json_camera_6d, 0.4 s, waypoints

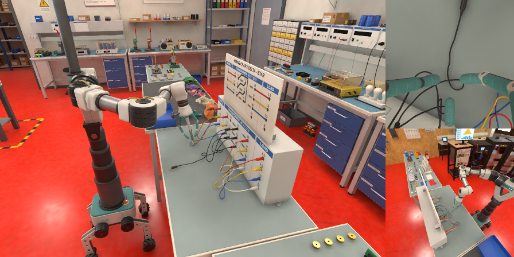R -6 48 1273, 22 87 43, -14 -41 90, 35, tips 0 -23 199, 21 12 200, -21 12 199. Base. Camera 1619, -1 -88 -48
{"arm": {"position": [-0.006, 0.048, 1.273], "rotation": [-0.964, 0.262, -0.034, -0.143, -0.409, 0.901], "gripper": 0.035, "thumb": [0.000, -0.023, 0.199], "index": [0.021, 0.012, 0.200], "middle": [-0.021, 0.012, 0.199]}, "base": [0.000, 0.000, 0.000]}

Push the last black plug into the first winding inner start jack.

{"arm": {"position": [-0.034, 0.088, 1.262], "rotation": [-0.775, -0.355, 0.523, 0.595, -0.132, 0.793], "gripper": 0.035, "thumb": [0.000, -0.023, 0.199], "index": [0.021, 0.012, 0.200], "middle": [-0.021, 0.013, 0.200]}, "base": [0.000, -0.001, 0.000]}
